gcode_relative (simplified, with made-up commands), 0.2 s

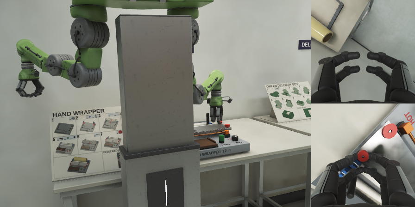R 315 -501 111, 0 -2 -100, -72 70 -1, 20, tips 18 -18 147, 18 19 146, -18 5 141, -18 -5 141. L 498 492 311, 0 0 -100, -57 82 0, 14, tips 18 15 131, 18 -15 131, -18 -15 130, -18 15 131. Base. Camera -980 281 462, 94 -30 -15, -31 -95 -4

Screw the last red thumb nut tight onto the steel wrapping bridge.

T1 G91 G1 X3.5 Y-5.4 Z0.1 A0.1 B0.1 C-21.8 S5.7
